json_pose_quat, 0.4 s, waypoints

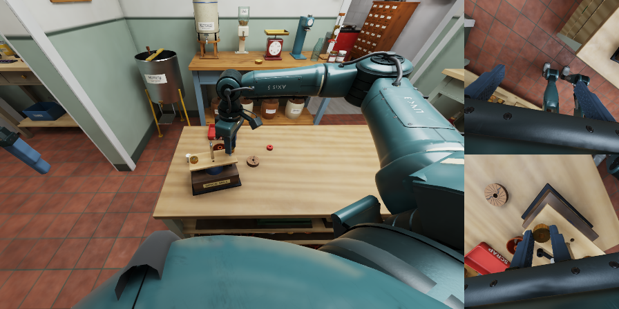R 463 -177 166, 0 0 -100, -69 72 0, 26. L 421 292 300, 0 0 -100, 0 -100 0, 110. Base. Head -23 46. Camera 104 -31 528, 64 -27 -72, -39 -92 0
{"right": {"position": [0.463, -0.177, 0.166], "rotation": [0.001, -0.372, 0.928, 0.000], "gripper": 0.026}, "left": {"position": [0.421, 0.292, 0.300], "rotation": [0.000, -1.000, 0.000, 0.000], "gripper": 0.110}, "base": [0.000, 0.000, 0.000], "head": [-0.398, 0.799]}

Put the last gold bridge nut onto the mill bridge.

{"right": {"position": [0.463, -0.177, 0.148], "rotation": [0.000, -0.186, 0.983, 0.002], "gripper": 0.015}, "left": {"position": [0.421, 0.292, 0.299]}, "head": [-0.397, 0.798]}
